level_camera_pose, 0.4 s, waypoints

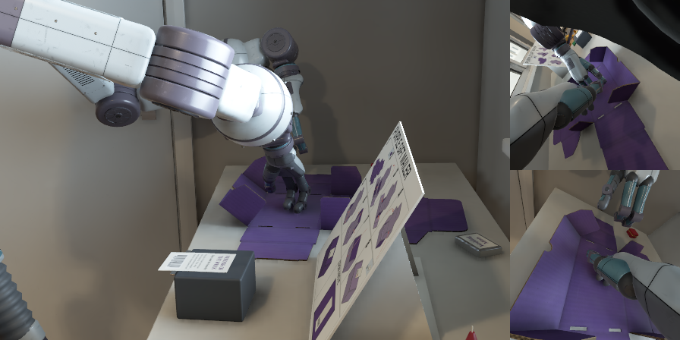R 41 534 1512, -6 99 -15, 49 16 85, 0, tips 83 118 98, 33 100 130, 7 103 135. L 93 433 1737, 29 95 13, 5 -16 99, 0, tips 83 -118 98, 33 -101 130, 8 -105 138. Base. Camera 543, -1 27 96, 100 4 0
R510634628494599485549516585000t500500500i500500500m500500500 L523608684529595513505484599000t500500500i500500500m500500500 B500500500

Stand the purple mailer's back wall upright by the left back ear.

R509640626488597478547525585000m502514509 L546609681510598515504485599000
